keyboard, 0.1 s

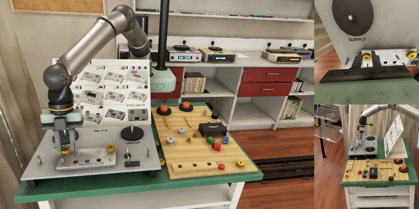R -268 432 521, 3 98 -17, 98 1 21, 28. Base. Camera 509, 2 45 89, 100 -5 0

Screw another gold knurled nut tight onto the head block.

> a9 s4 x2 B 0 0 0.1
